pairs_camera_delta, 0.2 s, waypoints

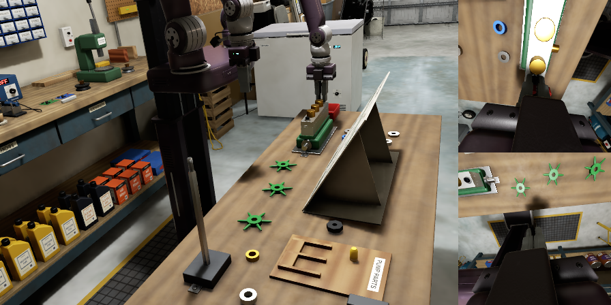R 49 -190 1170, 11 91 41, -37 42 -83, 5. L 340 -201 1479, 11 91 40, -88 -10 46, 12. Base. Camera 1385, -11 -91 -40

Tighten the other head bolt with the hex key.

R: position x=+0 y=-1 z=+1 rotation rx=+0.1 ry=-0.2 rz=-0.1 grip=-5 | L: position x=+1 y=+0 z=+0 rotation rx=+6.5 ry=+49.8 rz=+22.1 grip=-12 | base forward=+0 left=+1 turn_left=+0.0
